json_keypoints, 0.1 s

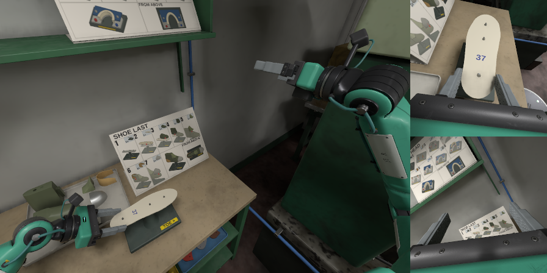R 538 -302 566, 91 40 -7, 34 -86 -39, 110. L 494 184 129, 28 -76 -58, -93 -35 1, 60. Base. Head -14 37. Camera 138 -22 706, 77 -20 -61, -25 -97 0
{"right": {"points": [428.3, -350.2, 574.7, 515.7, -246.7, 591.2, 560.3, -358.0, 541.0]}, "left": {"points": [460.5, 275.8, 198.4, 457.0, 170.0, 129.2, 531.5, 198.3, 128.2]}, "base": [0.0, 0.0, 0.000], "head": [-0.249, 0.651]}

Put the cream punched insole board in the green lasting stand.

{"right": {"points": [428.2, -350.3, 574.5, 515.6, -246.8, 591.1, 560.2, -358.1, 541.0]}, "left": {"points": [460.5, 275.5, 195.7, 461.7, 171.4, 126.5, 526.9, 196.1, 125.6]}, "base": [0.1, 0.0, 0.000]}
